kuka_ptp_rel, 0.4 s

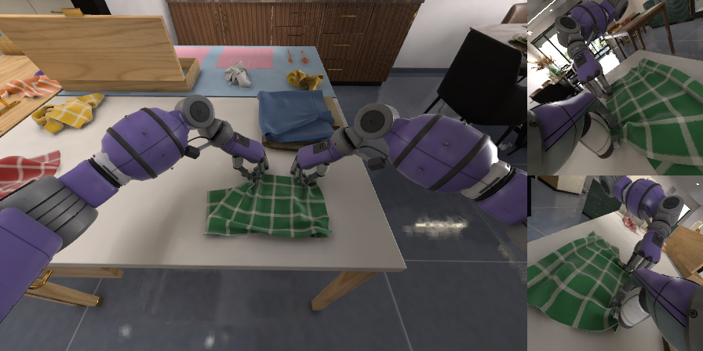R joints 86 44 -62 92 92 -65 -46, 519 -117 815, 0 0 -100, 14 99 0, 0, tips 12 49 119, 19 55 125, 3 58 125, -12 51 122. L joints 86 27 -58 79 89 -71 -53, 542 32 813, 0 -5 -100, 0 100 -5, 0, tips 16 -41 120, 20 -56 123, 4 -56 122, -12 -57 122. Torso joints 372. Base. Head 0 50. Camera 180 0 1247, 64 0 -77, 0 -100 0

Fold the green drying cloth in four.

L: PTP_REL {A1 0.08, A2 -0.24, A3 -0.05, A4 -0.04, A5 -0.13, A6 0.02, A7 0.21}
L: SET_thumb({thumb_x 0.8, thumb_y -5.4, thumb_z -2.4})
L: SET_index({index_x 0.1, index_y 5.1, index_z -1.5})
L: SET_middle({middle_x 0.3, middle_y 5.3, middle_z -0.5})
L: SET_ring({ring_x 0.0, ring_y 4.5, ring_z 0.1})
